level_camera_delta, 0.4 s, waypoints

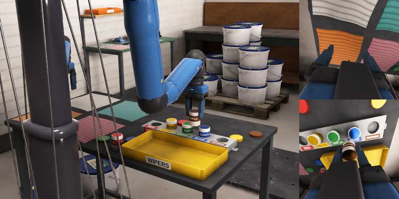R 168 506 1420, -1 100 0, 81 1 -59, 45. L -440 488 1851, 0 100 0, 80 0 -60, 94. Base. Camera 1485, -1 30 96, 100 3 0

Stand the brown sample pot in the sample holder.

R600509467500500499490 L500500500 B500500500
